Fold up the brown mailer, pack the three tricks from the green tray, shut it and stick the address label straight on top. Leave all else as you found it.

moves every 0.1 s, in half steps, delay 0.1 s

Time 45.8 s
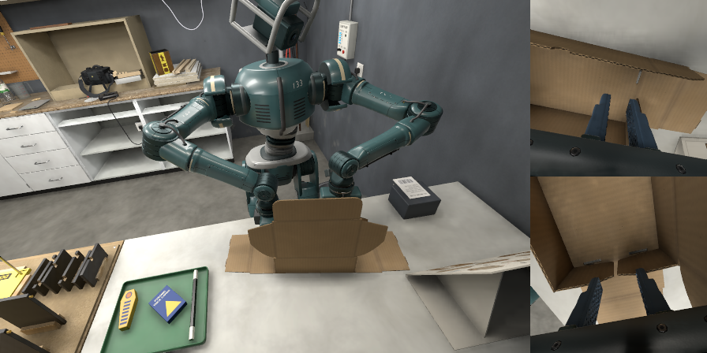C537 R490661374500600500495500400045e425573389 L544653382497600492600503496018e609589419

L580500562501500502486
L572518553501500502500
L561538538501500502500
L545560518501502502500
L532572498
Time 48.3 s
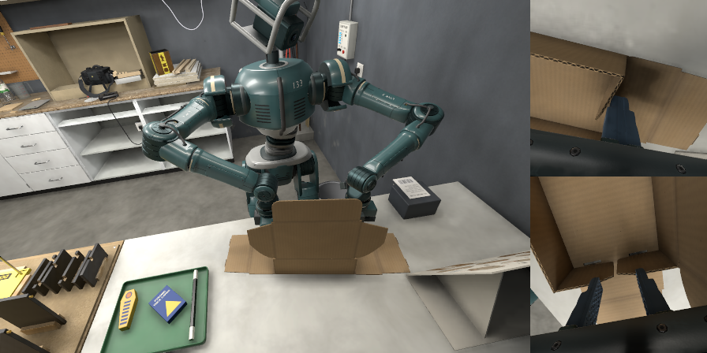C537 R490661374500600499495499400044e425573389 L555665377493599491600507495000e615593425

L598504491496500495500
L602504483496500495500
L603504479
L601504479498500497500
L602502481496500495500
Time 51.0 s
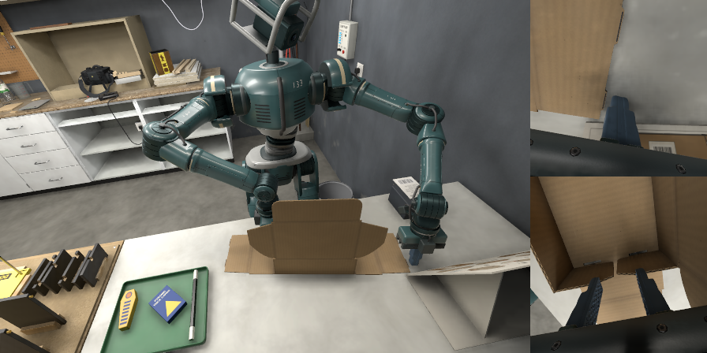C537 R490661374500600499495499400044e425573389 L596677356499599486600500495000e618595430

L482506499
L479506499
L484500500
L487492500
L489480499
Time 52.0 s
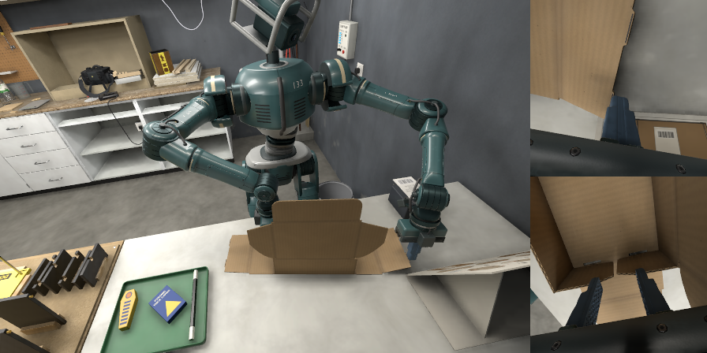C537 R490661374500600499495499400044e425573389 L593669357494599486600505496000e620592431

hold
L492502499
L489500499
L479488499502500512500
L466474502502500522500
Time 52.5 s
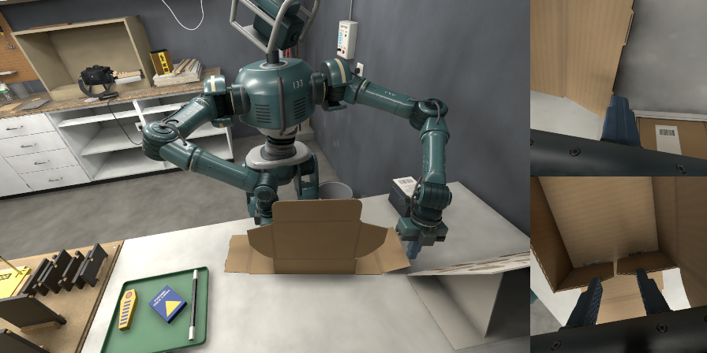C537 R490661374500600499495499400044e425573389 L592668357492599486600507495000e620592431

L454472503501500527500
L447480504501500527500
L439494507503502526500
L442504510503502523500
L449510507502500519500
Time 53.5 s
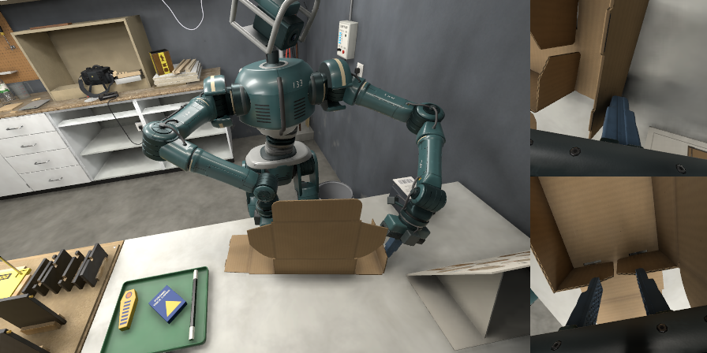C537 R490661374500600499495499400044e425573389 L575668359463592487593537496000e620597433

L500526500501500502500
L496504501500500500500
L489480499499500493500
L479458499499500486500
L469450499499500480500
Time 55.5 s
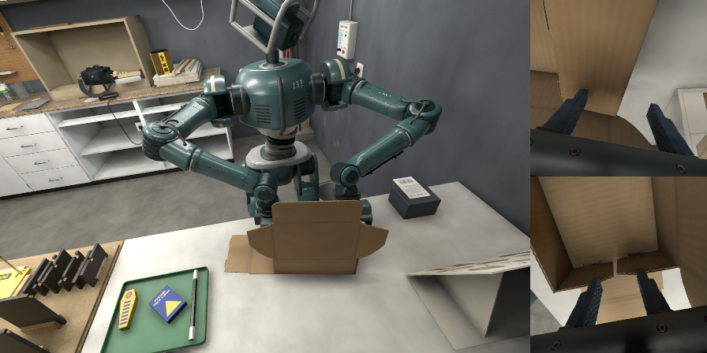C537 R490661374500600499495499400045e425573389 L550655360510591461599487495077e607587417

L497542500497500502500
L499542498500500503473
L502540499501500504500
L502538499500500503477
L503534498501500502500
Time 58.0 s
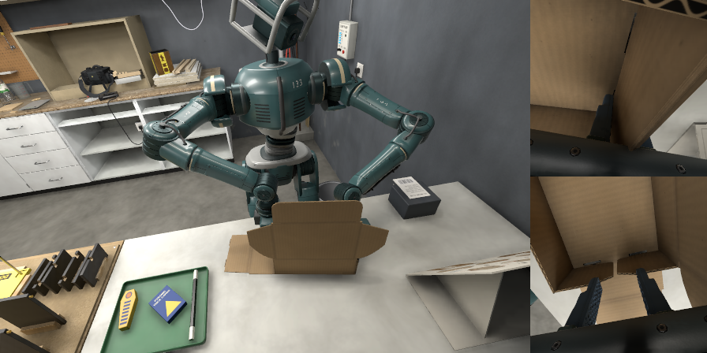C537 R490661374501600499495499400046e425573389 L551675360505591460600492495015e607597419

hold
L509548498
L508552497
hold
hold
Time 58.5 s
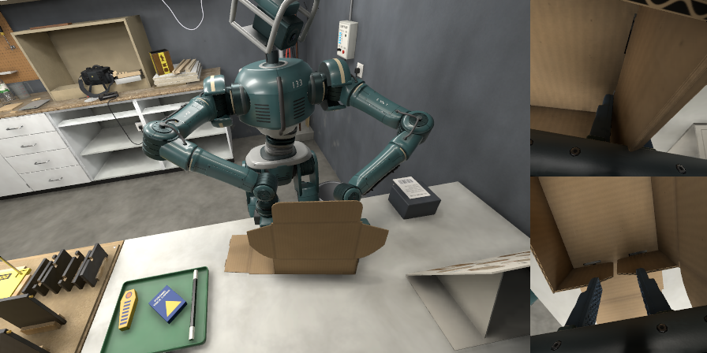C537 R490661374501600499495499400046e425573389 L551675360505592460600492495016e606597419

hold
L505550496496500495509
L503550498496500495510
L502550496
L499548496
hold
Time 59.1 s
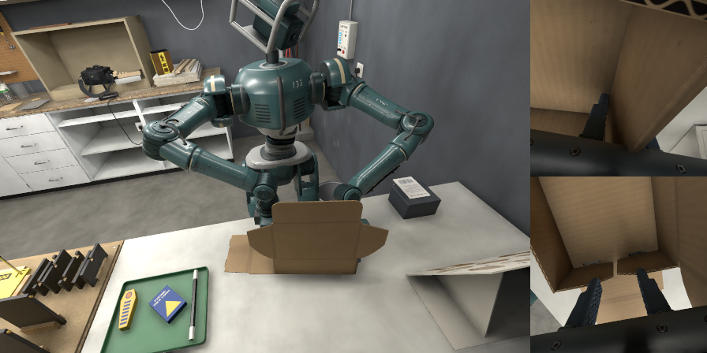C537 R490661374501600499495499400046e425573389 L551675360506592461599492495025e606597419

hold
L499546496495498497491
hold
L501546494492498496500
L501546494492498496497
hold
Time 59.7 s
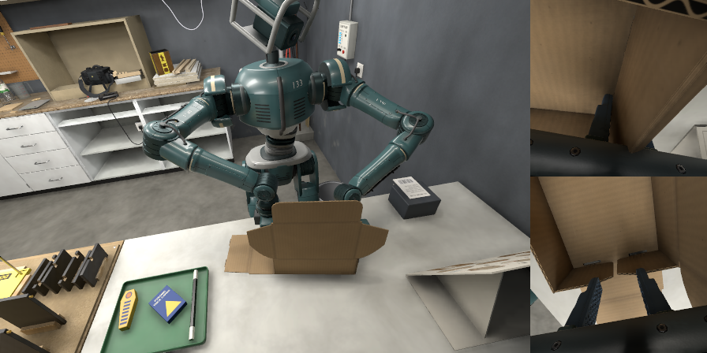C537 R490661374500600499495499400046e425573389 L551675360505592461600492494017e606597419

hold
L501544494489498493496
L501542492487500493509
L501542492487500490490
L504542492488500489509
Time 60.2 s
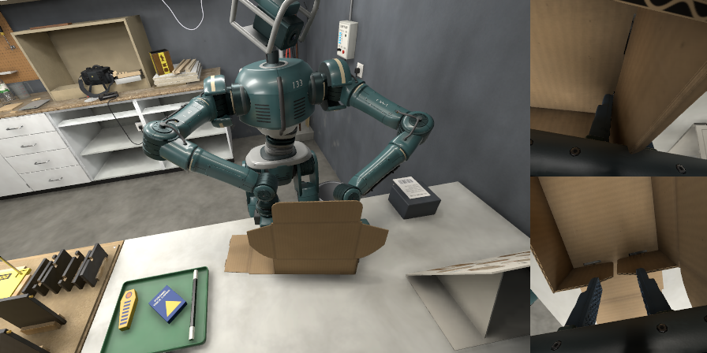C537 R490661374500600499495499400046e425573389 L551675360506591459599491494017e606597419

L505544493490498487500
L505546493
L505548493491496489500
hold
hold
R498490501 L502540499493494495505
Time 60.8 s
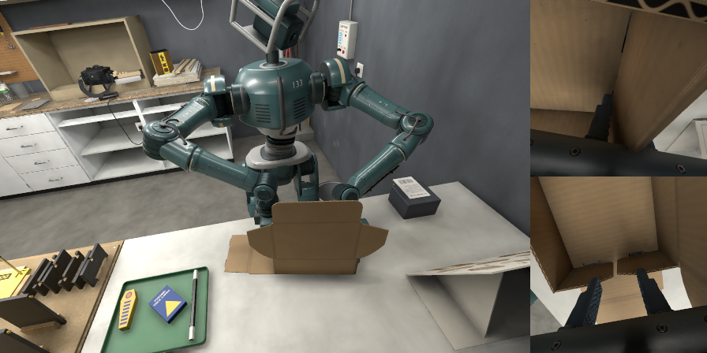C537 R490661374500600499495499400046e425573389 L552675360508591458599488493018e606597418

R494466502503496500494 L498530501496494498504
R476464501500476503500 L497522505497494500500
R451482509497452505489 L493514508497496500504
R439496513497442505500
R437500514497440505494e452488523
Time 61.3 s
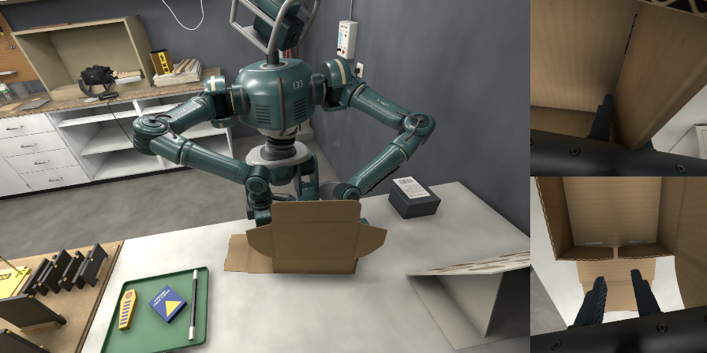C537 R483655376498600498519498402032e419569391 L551675360506592461600492495016e606597419

R439508510497440505500e453486524
R439516507497440505493
R441522506497440505500
R440526504497440505494
R440528504497442505500e448528534
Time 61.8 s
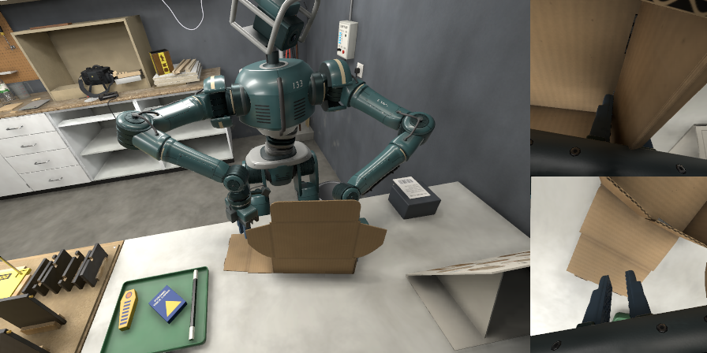C537 R467658378497600493568497427015e406567398 L551675361506592461600492496016e606597419

R441530503498442507495e445530536
R440530504498440507500e450534540
R443528505497440505494e451526544
R441528506497440505500e450530550
R444526503497444505500
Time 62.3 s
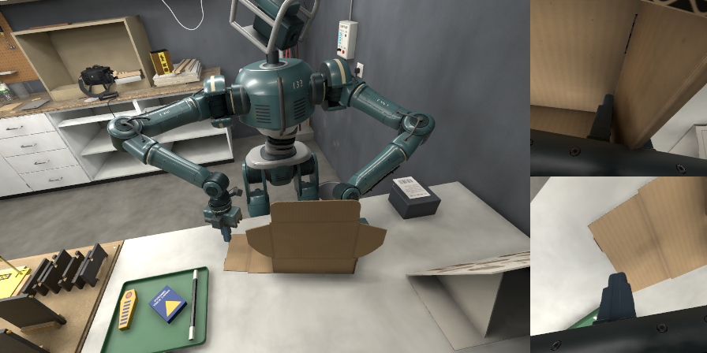C537 R451665380498599488596498473000e392575408 L551675361506592461600492496015e606597419

R464516503498464504500
R487506500
hold
hold
hold
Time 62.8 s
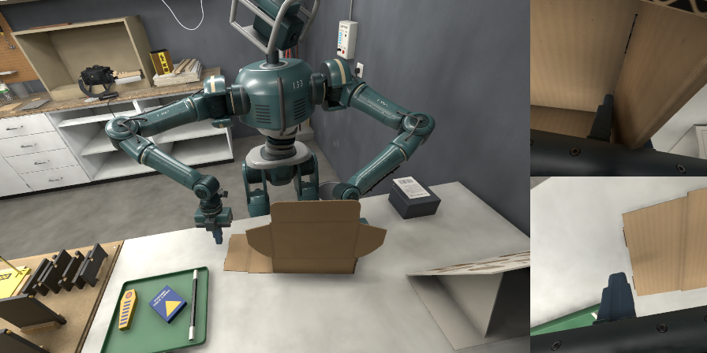C537 R445668380499599487600500495000e386577415 L551675361506592461600492496015e606597419

hold
R500502500 L501514502
R501500502
hold
hold
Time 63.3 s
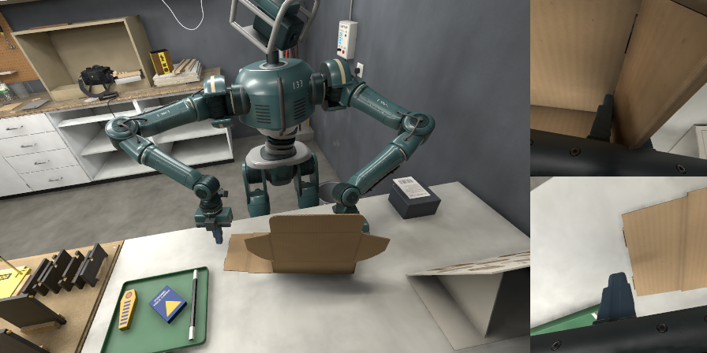C537 R445668381499599487600500494000e386577415 L550675361506592461600492496015e606597419

hold
R499514483
R497528467
R495532458
R496532460499502498500
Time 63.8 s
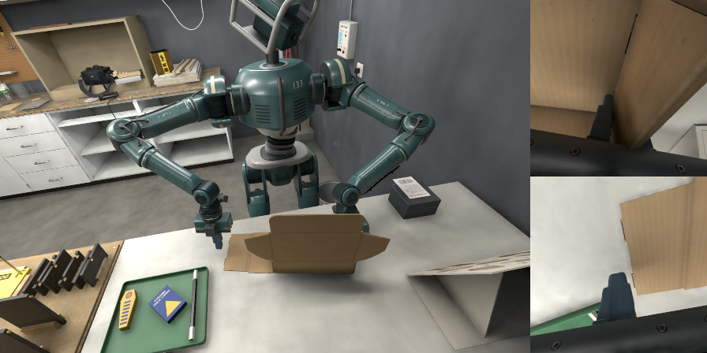C537 R445671376499599487600500494000e387578413 L550675361506592461600492496015e606597419

R497530461
R497530467
R499524480
R505520493
R509510498
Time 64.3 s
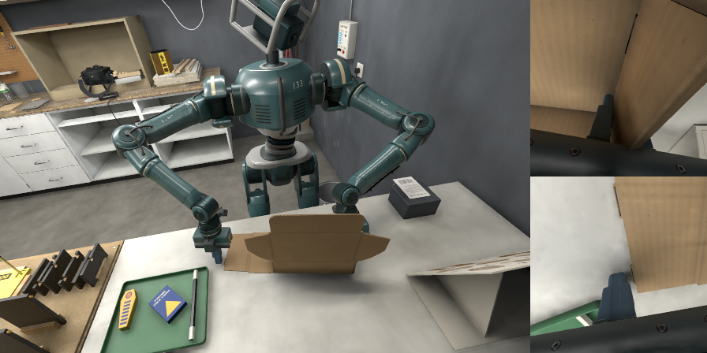C537 R444679368499599486600500493000e392581408 L550675361506592461600492496015e606597419

R514506499
R519506498500500500500
R519504498
R514498499
R510490500
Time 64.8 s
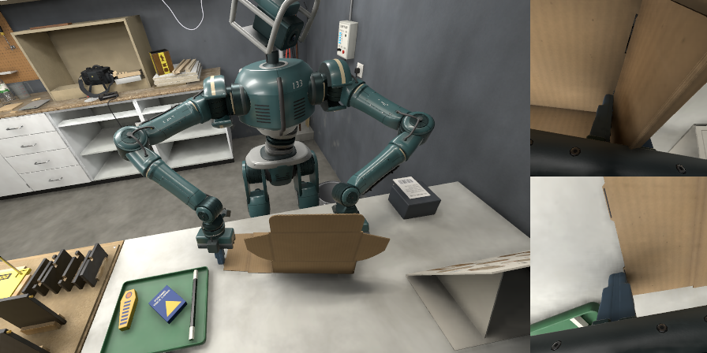C537 R446679368498599486600501493000e394582406 L550675361506592461600492496015e606597419

R512478498
R514468499
R519464498500498490500
R520466499499500483500
R517478499499500486500
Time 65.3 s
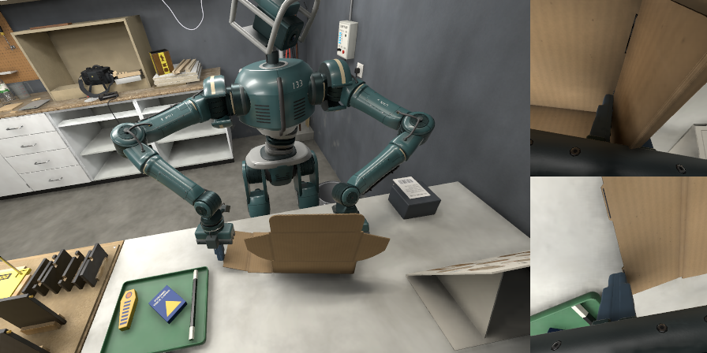C537 R448673368501599486600498493000e392580408 L551675361506592461600492496015e606597419

R513490500
hold
hold
R520486499500500487500
R534472498498500478500
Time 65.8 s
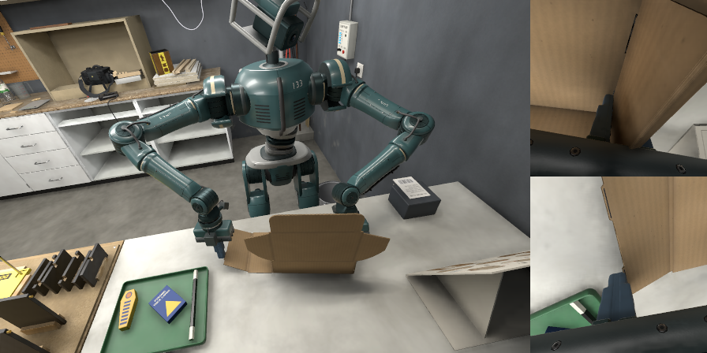C537 R449670368505599486600494493000e390579410 L551675361506592461600492496015e606597419

R547468498498498471500
R553476499498498471500e492494506
R558490502497498474500e502500499
R555500505498500478500
R549510504501500482500
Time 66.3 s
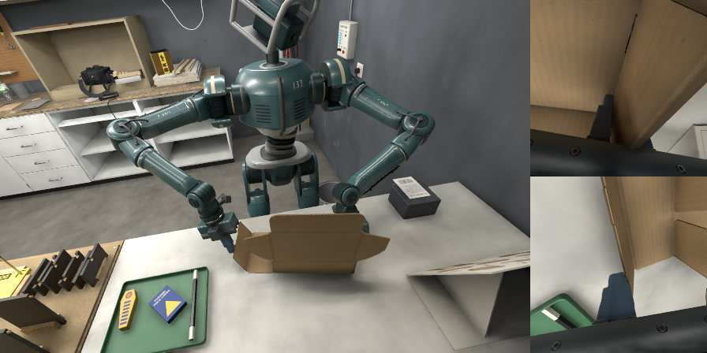C537 R460664368527595484596472494000e388578412 L551675361506592461600492496015e606597419

R540516499499500486500
R523528497500500490500
R506538498
R497546500
R497544500499500498500
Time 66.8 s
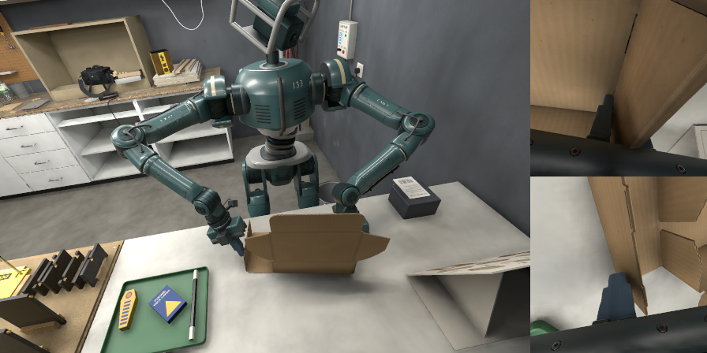C537 R466670368535592484593463493000e390582410 L551675361506592461600492496015e606597419

hold
R503500498500500500500
R513476497501500507500
R523456497501500514500
R533448497501500520500
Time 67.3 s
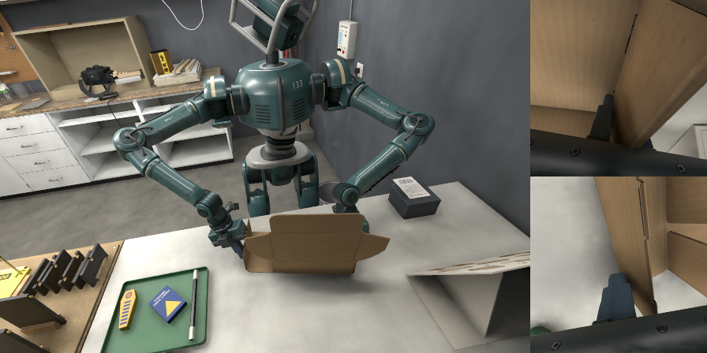C537 R467671368532593484594466493000e391584409 L551675361506592461600492496015e606597419

R539452497500500523510
R543456496499500524507e554468455
R547462496494502525517e566466451 Le494508499
R549468497493502526500
R546476497493500526527
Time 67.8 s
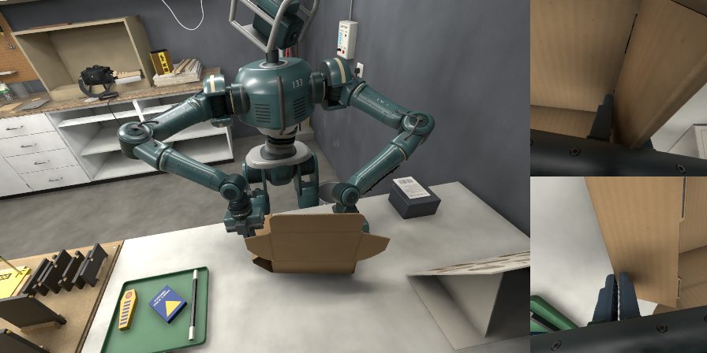C537 R477660367511598481599487493009e403576399 L551675361506592461600492496016e606597419

R544484498493500523500
R542492498492500522523
R539496497492500519500
R534498498491500517520
R527500499490500516500
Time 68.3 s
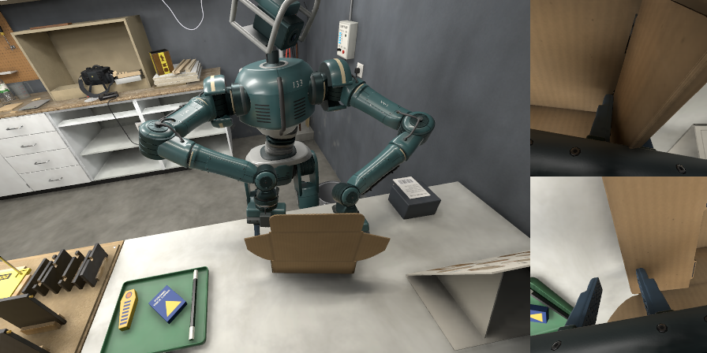C537 R487656367492596474600507493050e423572389 L551675361506592461600492496016e606597419

R520502497487498513520
R510506497486498508500
R503510498488498504509
R503522498491498502500
R504534499493498501486
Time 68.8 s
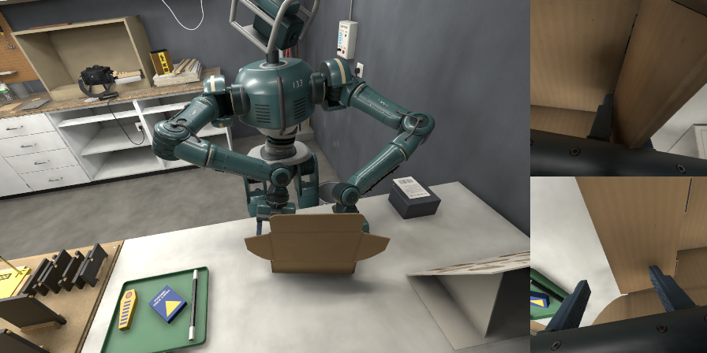C537 R491657367485591463599514493077e433572387 L551675361506592461600492496015e606597419

R503540498496500498500
R503540498499500496471
R500538497499500496500
R499536498500500497476
R497534500
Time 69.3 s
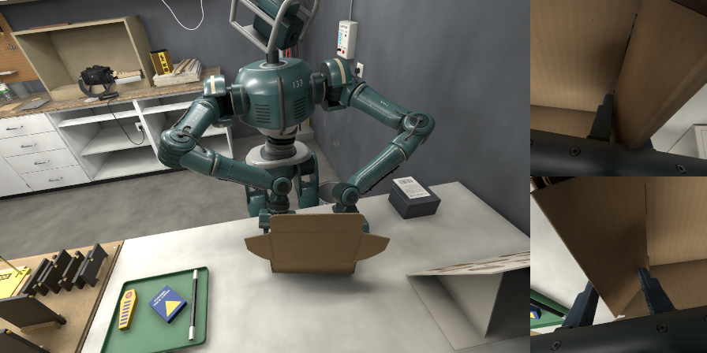C537 R492667367488591460599511493046e435578386 L551675361506592460600492496015e606597419

R496532498500500500483
R489536499
R489540499501500502490
R487538500501500502490
R487530500501502502490
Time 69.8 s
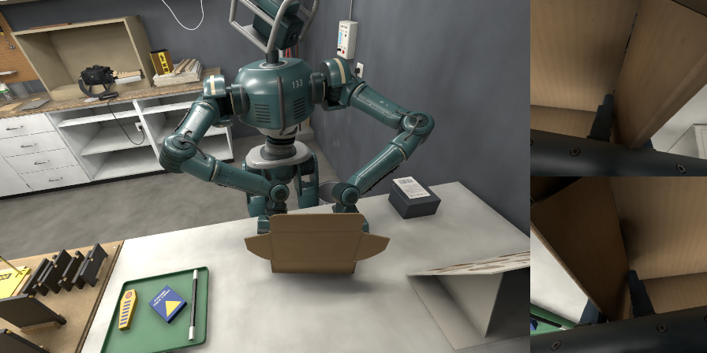C537 R490673367489591459599510494022e434582387 L551675361506592460600491496016e606597419

R490524500502502503490
R494516499
hold
R496514498
hold
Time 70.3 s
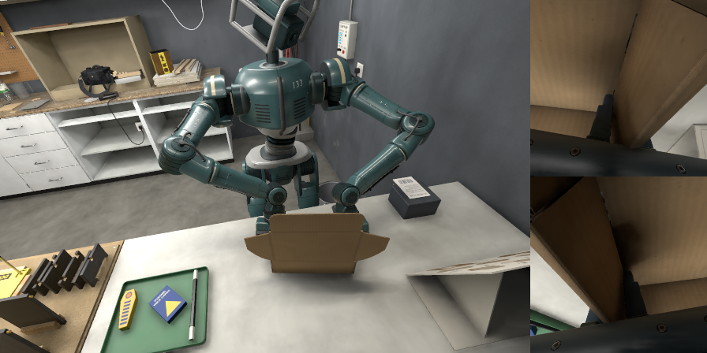C537 R489675367490591460599509494014e433584387 L551675361506592460600491496016e606597419

R496514498501500504508
hold
hold
hold
R496522498 L501524502
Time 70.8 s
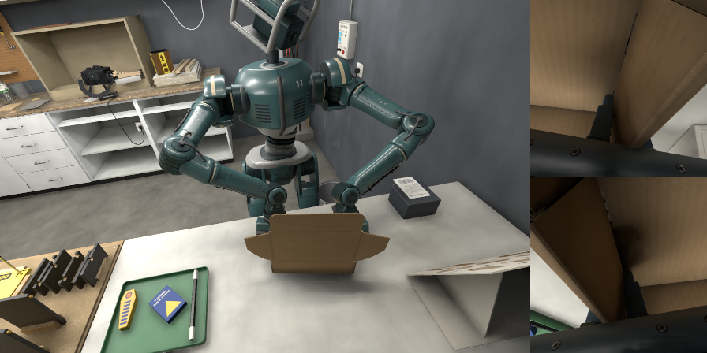C537 R489676367489591461599509494014e433584387 L551675361506592460600491496016e606597419

R496532498 L501532502
R496542498 L501540502
R495548497 L501546502
R495546497495500504500 L502548503
hold
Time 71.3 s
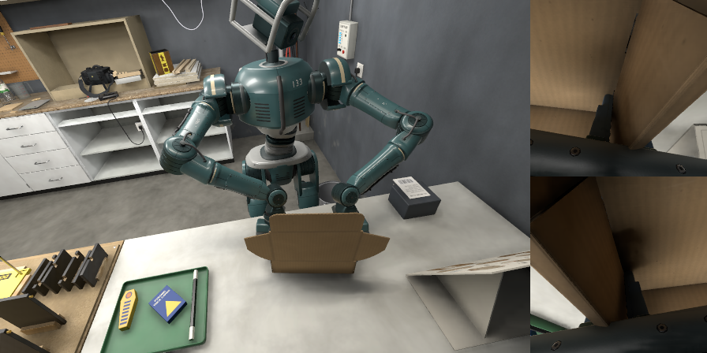C537 R489677367489592463599509493016e433585387 L550675361506591460600491496016e606597419

hold
hold
hold
R495528494492498499510 L500530503497500502510
R498512494492498493515 L497516502496500508514
R495498494491500492500 L498500501495500509500
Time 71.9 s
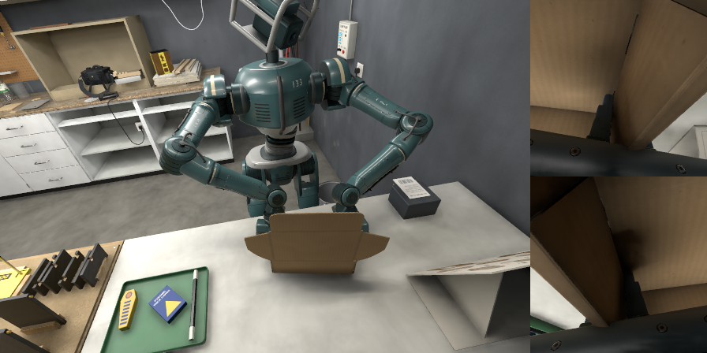C537 R490677367491593463600507493015e432585387 L550675361505592461600493496019e606597419

R498480494493500491517 L500482503496500511504
R499448506499498493500e480462503 L502450512503500508500
R502420519512498496522 L502420519512500503500
R501410527519498498500 L501410524519500498500
R498414530522498498510 L507416528522500498500
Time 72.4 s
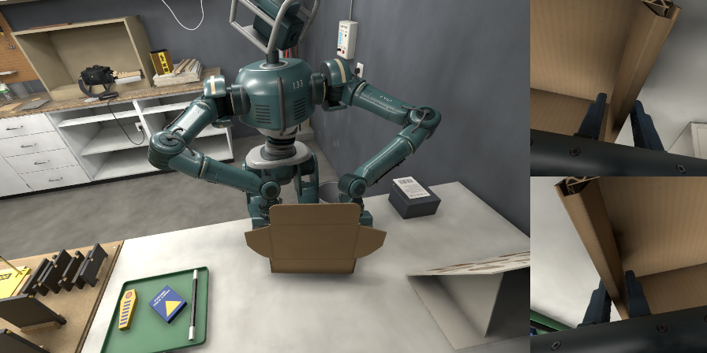C537 R490667369498594466600500493023e426578388 L550665364498594466600501496032e611592421

R481426538518496501500 L530430535522500498500
R459440545514494502500 L558448541520500499503
R431460545511492501500 L575464540517500499500
R407478538510490500500 L580474536517500499500
R397494521508490501500 L587484526517500499500
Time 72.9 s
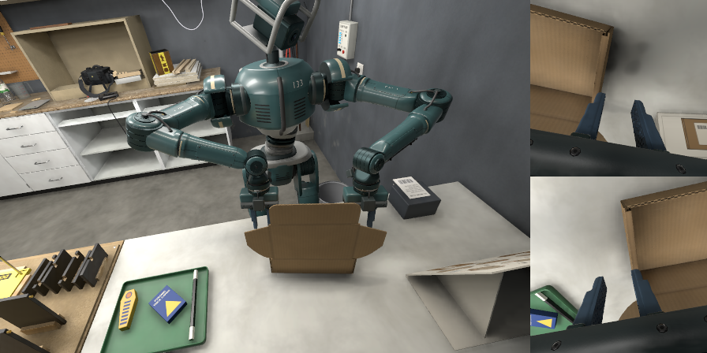C537 R481649379499598480600500498033e412566394 L561649373499599483600500495035e619582428

R397502502510492503500e416498564 L590492518517498499500
R405510476511492501500 L594500512517498499500
R410518451511492501497 L590502510516500498500
R414526433510490503500 L558502505512500498500
R418530425508490501500 L520502502504500499500
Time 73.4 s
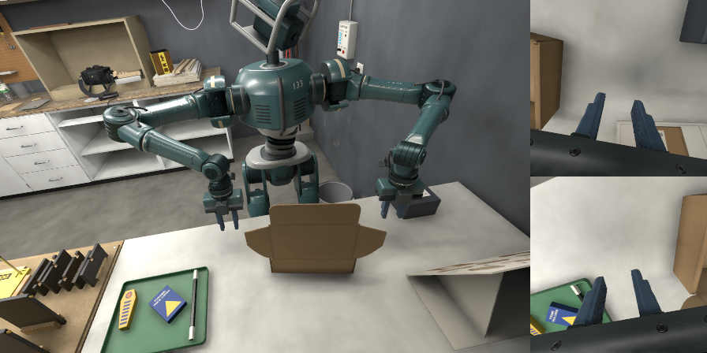C537 R456649377500599489600500506030e391568410 L584646378499600498600501496035e627580440

R419528421508490501500
R418528422508492501500
R421528422508490501500e513508484
R427526427508490501500
R456516454
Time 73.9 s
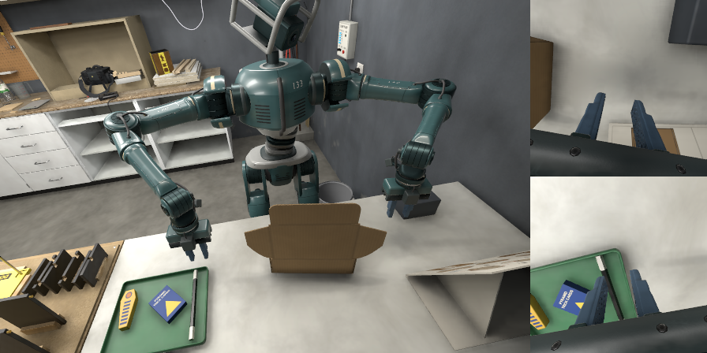C537 R434657356500600498599500515030e390572410 L587646379500600500600500496035e628580440

R483506485
L500500500
hold
R500502500500500500500
hold
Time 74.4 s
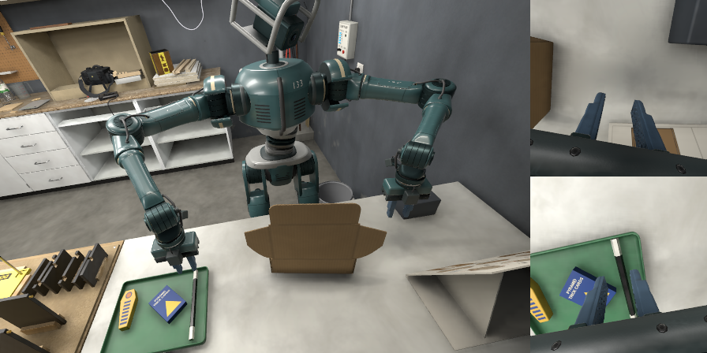C537 R428659350500600500598500517030e392573408 L587646379500600500600500496035e628580440

R500500500
L501500502
hold
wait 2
R505522481
R510544461500500500497
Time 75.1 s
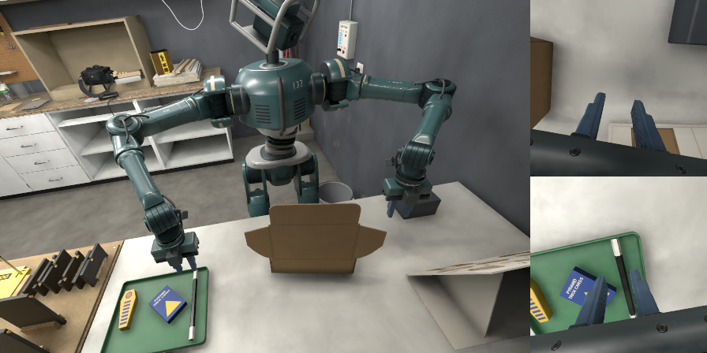C537 R428659350500600500599500517030e392573408 L587646379500600500600500496035e628580441

R514554453
R514552456
R507546474
R501538492
R499534498
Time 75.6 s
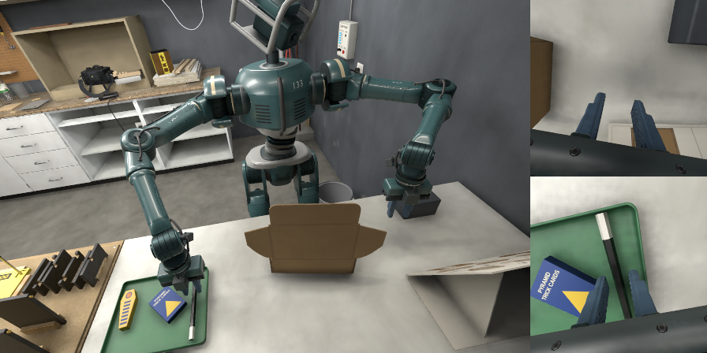C537 R430673340500600500598500517027e402581399 L587646379500600500600500496035e628580441

R500532500
R502522499
R500508500
hold
R500498500500502500473
